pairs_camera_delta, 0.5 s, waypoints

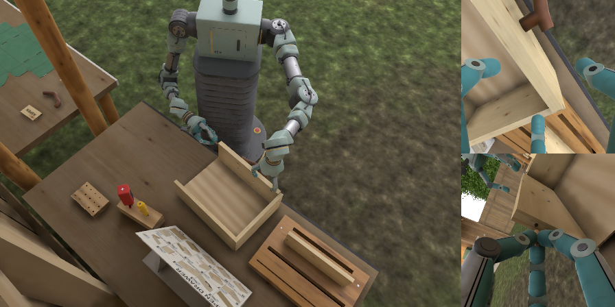R -80 -61 1512, 71 65 -27, -9 46 88, 1, tips 0 -9 146, 7 3 146, -8 3 146. L 155 99 1343, -2 52 86, 70 -60 38, 89, tips 0 53 147, 46 -27 146, -46 -26 146. Base. Camera 2141, 2 -52 -86

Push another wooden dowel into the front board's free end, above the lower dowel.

R: position x=+0 y=+0 z=+0 grip=-1 thumb thumb_x=+0 thumb_y=+9 thumb_z=-5 index index_x=-9 index_y=-7 index_z=-6 middle middle_x=+9 middle_y=-7 middle_z=-6 | L: position x=-10 y=+52 z=+70 rotation rx=-0.4 ry=-0.3 rz=-0.4 grip=-43 thumb thumb_x=+0 thumb_y=-23 thumb_z=+0 index index_x=-19 index_y=+11 index_z=+0 middle middle_x=+19 middle_y=+11 middle_z=+0 | base forward=+0 left=+0 turn_left=+0.0
